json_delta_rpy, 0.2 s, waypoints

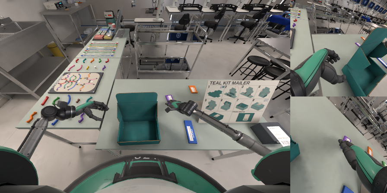R 425 -199 812, -9 -1 -100, 99 8 -9, 30, tips 56 104 75, 27 143 97, 4 153 102, -18 145 98, -40 123 85. L 354 235 939, -18 -74 -64, -98 16 9, 57, tips 15 -10 124, 20 -83 125, 4 -83 125, -12 -83 122, -28 -85 109. Base. Head 0 50. Camera 86 0 1428, 63 0 -78, 0 -100 0

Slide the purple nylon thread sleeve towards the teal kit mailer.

{"right": {"position": {"x": 24.9, "y": -4.0, "z": -9.3}, "rotation": {"roll": 0.0, "pitch": 0.5, "yaw": 1.0}, "thumb": {"thumb_x": 0.6, "thumb_y": 0.0, "thumb_z": -0.6}, "index": {"index_x": 0.1, "index_y": -0.3, "index_z": 0.2}, "middle": {"middle_x": 0.5, "middle_y": 0.2, "middle_z": 0.1}, "little": {"little_x": 0.0, "little_y": 0.1, "little_z": -0.1}}, "left": {"position": {"x": -0.1, "y": 0.1, "z": 0.0}, "thumb": {"thumb_x": -0.3, "thumb_y": 0.1, "thumb_z": 0.0}, "index": {"index_x": 0.0, "index_y": -0.2, "index_z": -0.4}, "ring": {"ring_x": 0.0, "ring_y": -0.2, "ring_z": 0.0}, "little": {"little_x": -0.7, "little_y": 0.7, "little_z": 0.7}}, "base": {"forward": -0.1, "left": 0.0, "turn_left": 0.0}}
